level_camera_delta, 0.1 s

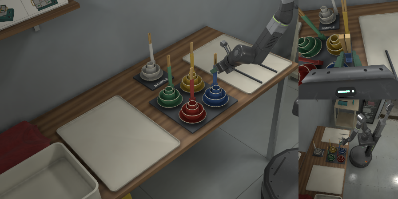R 222 1010 1423, -45 70 55, 77 -1 64, 25. Base. Camera 1155, -7 63 77, 99 11 0

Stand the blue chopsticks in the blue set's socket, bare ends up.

R500500500500500500510 B500500500
